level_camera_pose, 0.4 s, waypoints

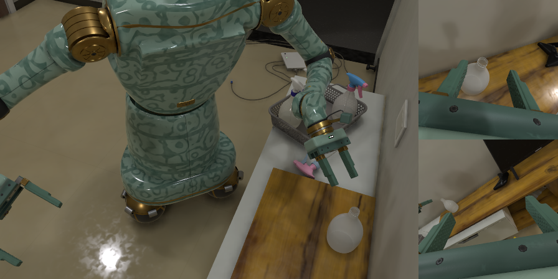R -319 607 386, 87 34 -35, -46 33 -82, 110. L 354 742 635, 37 50 -78, -86 -12 -49, 62. Camera 959, 1 69 72, 100 -1 0
R420652347587534465454533418110 L588685409537550422414488451062

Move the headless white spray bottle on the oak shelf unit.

L589687406537572441416499446062
